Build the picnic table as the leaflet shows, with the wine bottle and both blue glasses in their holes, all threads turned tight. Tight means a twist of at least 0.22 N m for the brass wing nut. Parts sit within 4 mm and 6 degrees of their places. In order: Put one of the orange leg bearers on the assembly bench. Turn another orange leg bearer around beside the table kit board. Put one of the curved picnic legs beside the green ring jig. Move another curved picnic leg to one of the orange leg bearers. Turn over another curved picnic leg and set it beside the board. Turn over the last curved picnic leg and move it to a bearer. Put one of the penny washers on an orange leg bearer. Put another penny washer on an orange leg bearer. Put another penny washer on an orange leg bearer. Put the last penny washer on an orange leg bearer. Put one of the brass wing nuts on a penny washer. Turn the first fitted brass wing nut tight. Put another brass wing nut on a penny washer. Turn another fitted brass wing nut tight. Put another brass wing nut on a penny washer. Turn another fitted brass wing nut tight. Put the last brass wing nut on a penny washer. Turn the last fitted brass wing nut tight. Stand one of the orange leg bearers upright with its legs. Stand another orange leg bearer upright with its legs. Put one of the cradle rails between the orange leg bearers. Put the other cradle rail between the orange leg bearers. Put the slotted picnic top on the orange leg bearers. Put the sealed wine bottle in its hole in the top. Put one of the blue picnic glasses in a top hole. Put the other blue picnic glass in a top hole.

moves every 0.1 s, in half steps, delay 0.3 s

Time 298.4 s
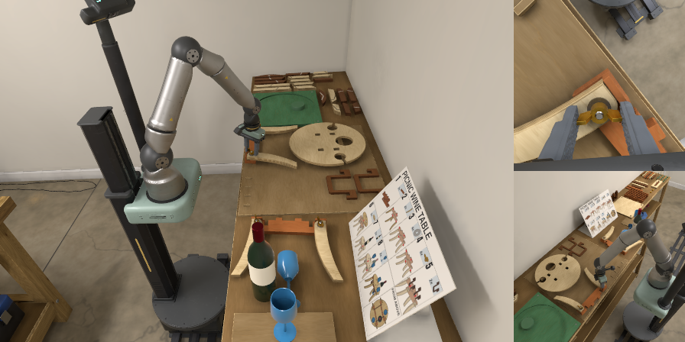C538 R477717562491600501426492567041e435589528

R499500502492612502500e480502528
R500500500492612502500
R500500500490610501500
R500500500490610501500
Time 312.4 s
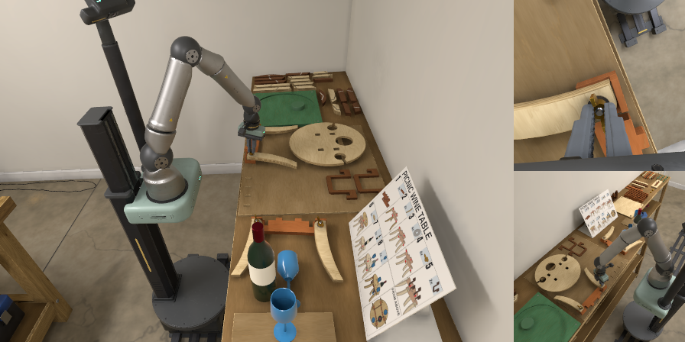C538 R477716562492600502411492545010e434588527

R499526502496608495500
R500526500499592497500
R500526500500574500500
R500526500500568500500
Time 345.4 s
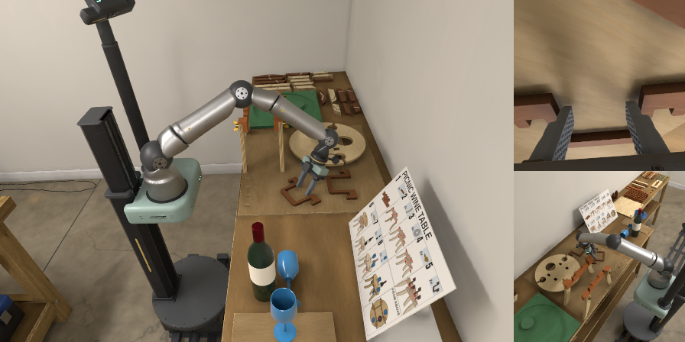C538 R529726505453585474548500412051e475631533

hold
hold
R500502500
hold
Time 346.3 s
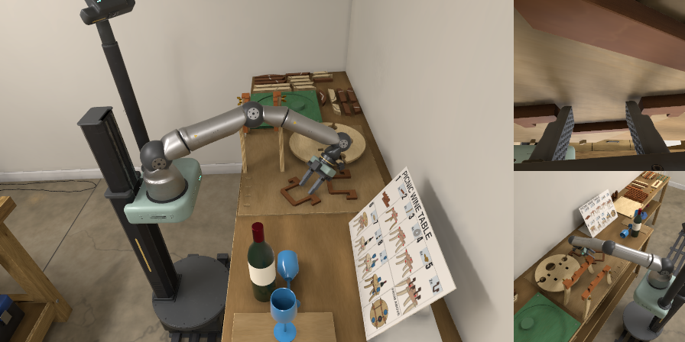C538 R531727506438571466548500412056e483651531

R497482501508492488500
R494470501512486481500
R496464502511484479500
R493460507515482476500
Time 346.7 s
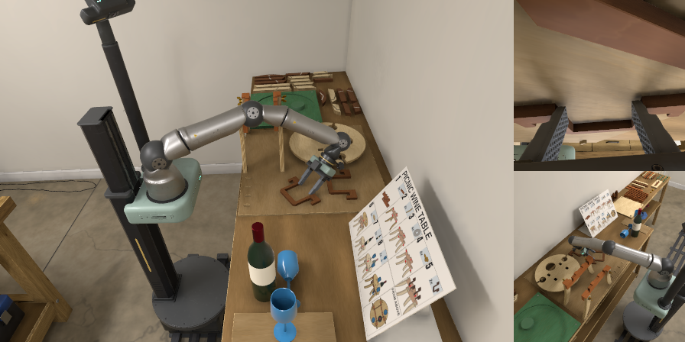C538 R530726506439572467548500412063e483650531

R486450522526476471500
R476436537534468465500
R471424545539464461500
R473412542537466464500
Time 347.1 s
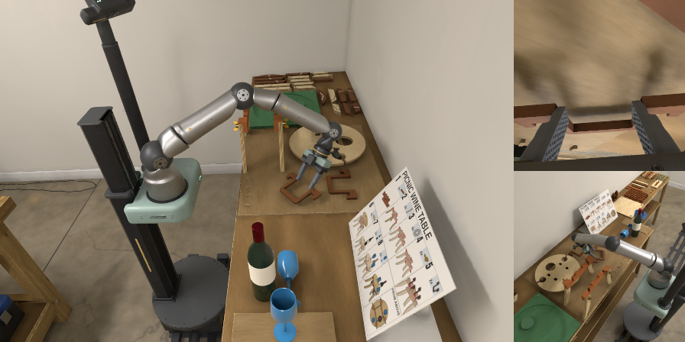C538 R529719507455583468559500419063e474631535

R479402532527476472500
R488396523518484483500
R495392511
R499392502501498498500
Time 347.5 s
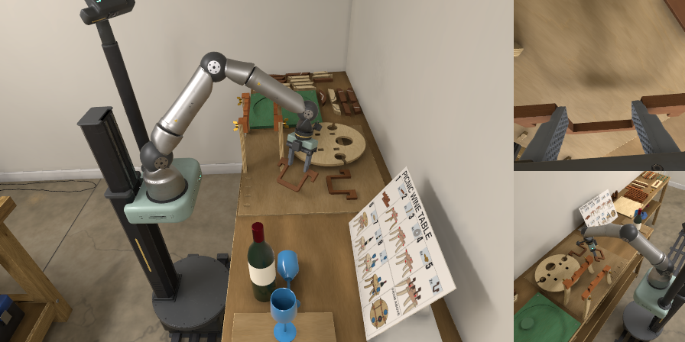C538 R523703515487598486578502437063e453601530

R501394498500500500500
R500392500
R502394501
R498394506502500501500
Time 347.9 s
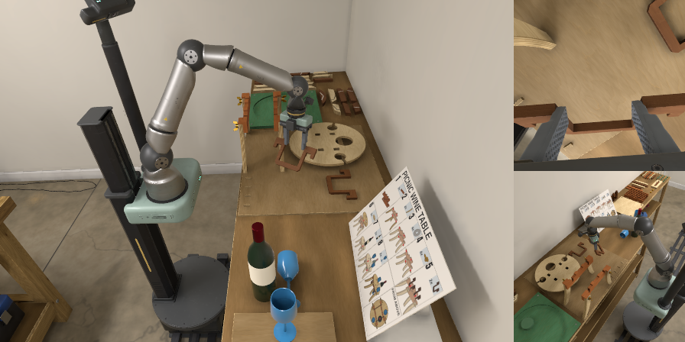C538 R522679518496600494582500443063e439590524

R493400519506498499500
R486416544512492496500
R475450576522486492500
R465478599527482491500
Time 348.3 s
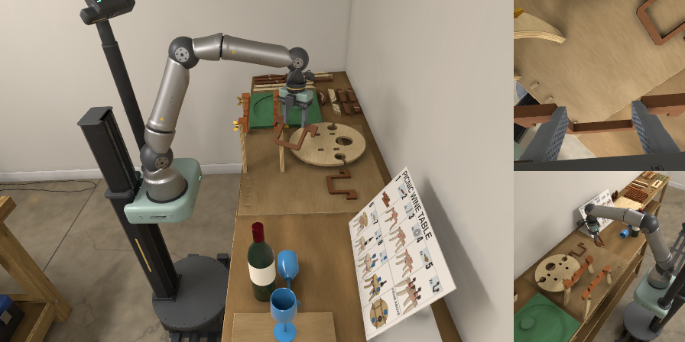C538 R522658519496600494582500443063e434586520

R462492607530480491500
R463498609531480489500
R463498609531480489500
R461496608531480489500
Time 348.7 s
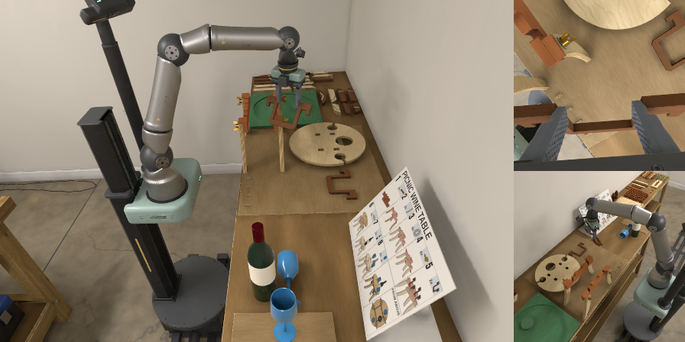C538 R516643534501600509587504452063e426582518

R462498607530480491500
R461498608530480491500
R461496608533482490500
R460494607533480490500
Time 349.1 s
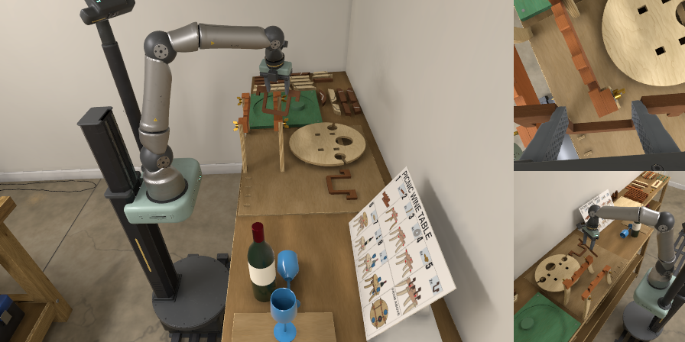C538 R509642555505595529594506465063e418579515

R460494607531480489500
R463504602530482491500
R466520590527484491500
R476530568522488492500
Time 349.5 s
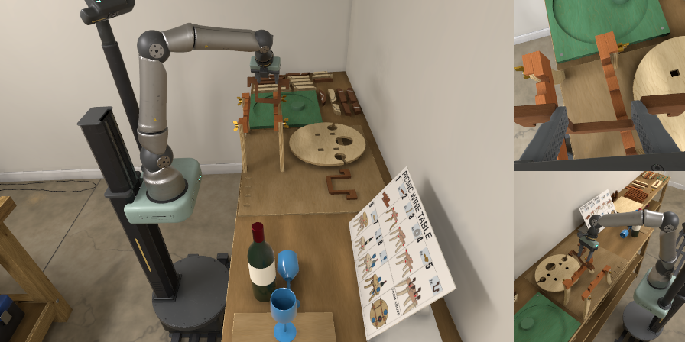C538 R499641582505584554598505483063e414578514

R488518533
R497504508503498499500
hold
R501502498
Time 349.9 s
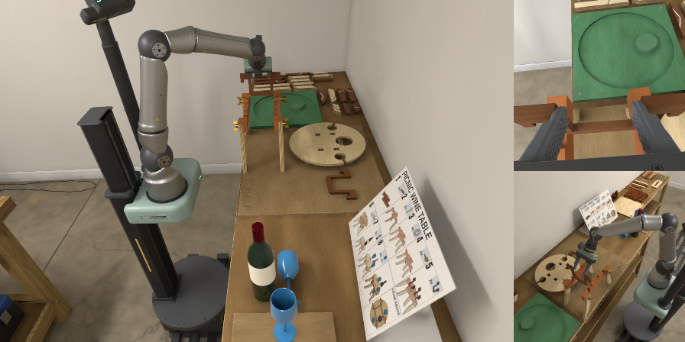C538 R492644600503572569600500495063e414579516

hold
hold
hold
R498508499
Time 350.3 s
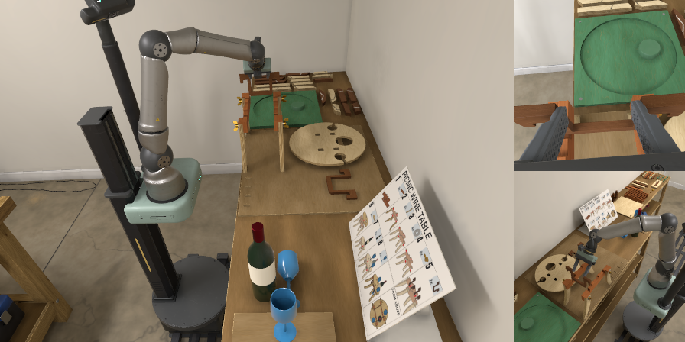C538 R491645603503570571600500496063e415579516

R498516499498500499500
R500524500
R500530500
R500538500
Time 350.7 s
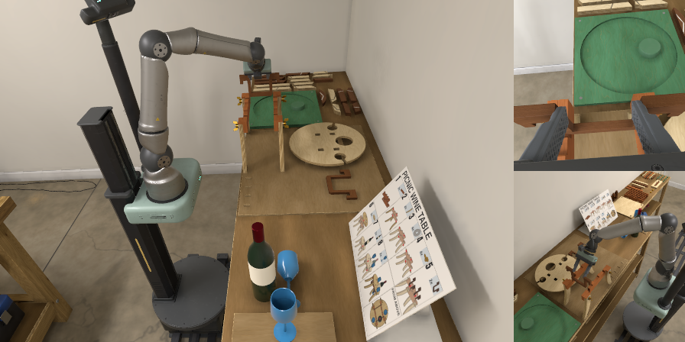C538 R491646603503571571600500496063e415579516

R498544499
R500544500
R501540498
R501530498
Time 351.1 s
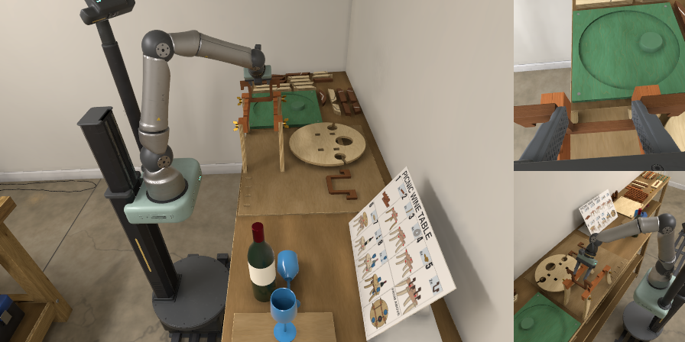C538 R491654603503571570600499496063e416579518

R500520500
R500510500
R500504500
hold
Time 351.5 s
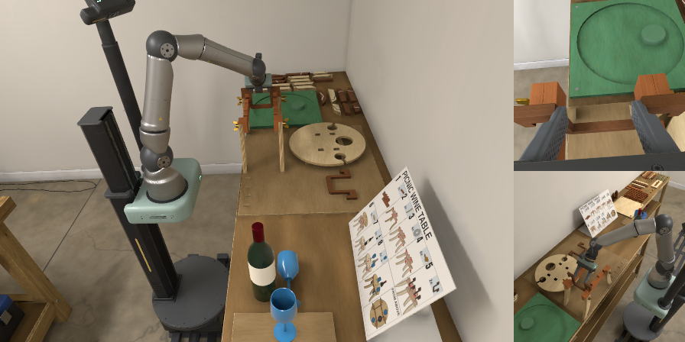C538 R491661603503571571600499496063e419580519

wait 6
R500502500
R499506502
R499508502
R500510500
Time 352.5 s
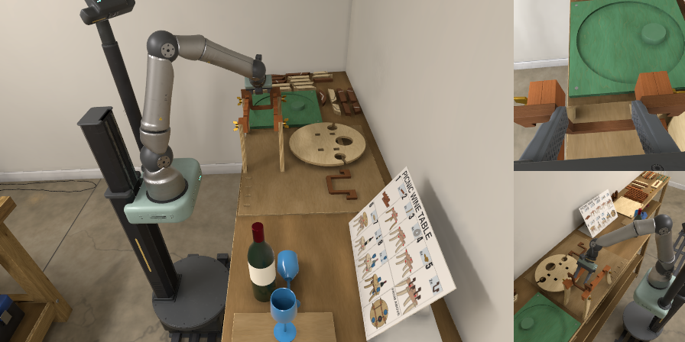C538 R491663603503571570600499496063e419581520

R500510500
R500510500
R500510500
R500510500e497502508
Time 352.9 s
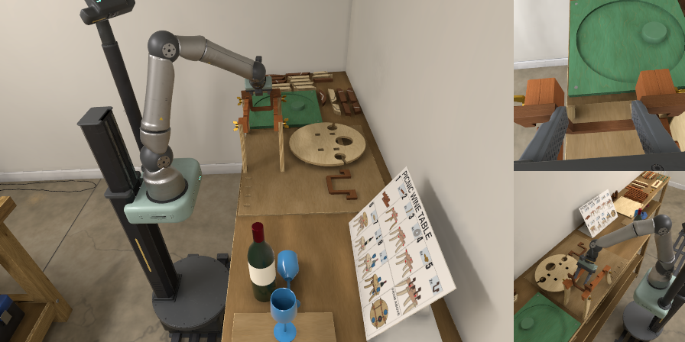C538 R491665603503571570600499496063e420581520

R500510500
R500510500
R501510498
R500510500
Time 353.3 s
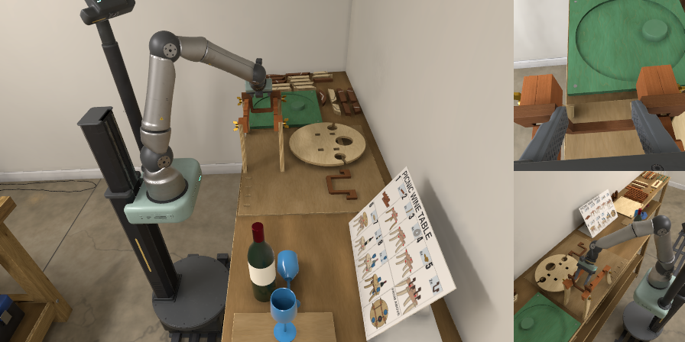C538 R491667603503571570600499496063e420581521

R500510500
R500510500
R500510500
R500510500
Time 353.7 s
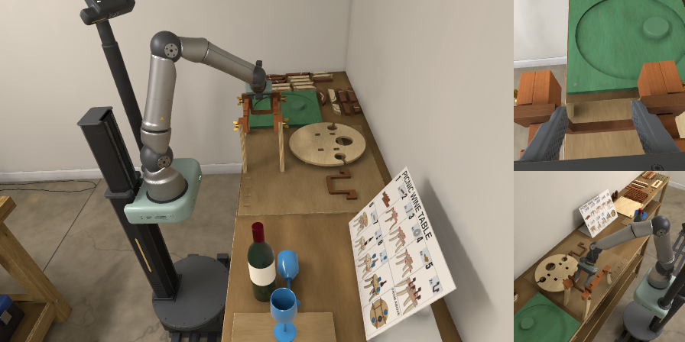C538 R491669603503571570600499496063e421582522

R500510500
R500510500
R500510500
R500510500
